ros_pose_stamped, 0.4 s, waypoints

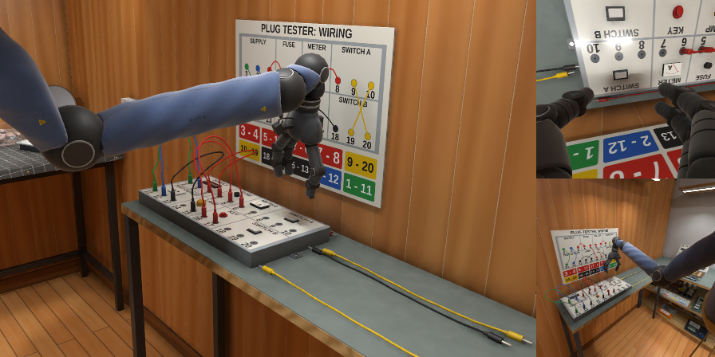R 932 -80 148, 2 19 -98, -5 98 19, 90, tips 0 -57 177, 15 56 178, -15 55 178. Base. Camera 244 -1148 546, 47 83 -30, 87 -49 1
pose: {position: {x: 0.9316, y: -0.0801, z: 0.1483}, orientation: {x: -0.022, y: 0.995, z: 0.094, w: 0.011}}
gripper: {position: 0.0901}
thumb: {thumb_x: 0.0000, thumb_y: -0.0572, thumb_z: 0.1769}
index: {index_x: 0.0152, index_y: 0.0555, index_z: 0.1782}
middle: {middle_x: -0.0152, middle_y: 0.0553, middle_z: 0.1783}
base: {forward: 0.0000, left: 0.0000, turn_left: 0.000}

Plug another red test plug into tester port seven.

pose: {position: {x: 0.9555, y: -0.0776, z: 0.1288}, orientation: {x: -0.078, y: 0.993, z: 0.093, w: 0.009}}
gripper: {position: 0.0900}
thumb: {thumb_x: 0.0000, thumb_y: -0.0569, thumb_z: 0.1763}
index: {index_x: 0.0152, index_y: 0.0555, index_z: 0.1779}
middle: {middle_x: -0.0152, middle_y: 0.0552, middle_z: 0.1783}
